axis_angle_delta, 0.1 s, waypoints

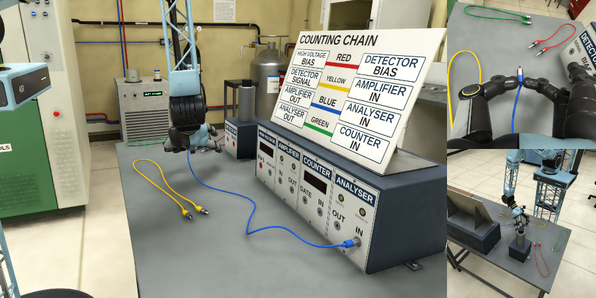R 588 79 71, 11 77 -62, 99 -3 15, 6, tips 0 -17 158, 30 98 175, 0 12 160, -30 98 175. Camera 442 -917 418, 24 91 -33, 97 -26 0

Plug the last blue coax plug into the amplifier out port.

position: 1.6 -3.2 0.3; rotation: 0.05 -0.02 -1.00 9.5; gripper: 0.0; thumb: 0.0 0.4 -0.2; index: 0.0 -0.1 0.0; middle: 0.0 -0.7 -0.4; ring: 0.0 -0.2 0.1
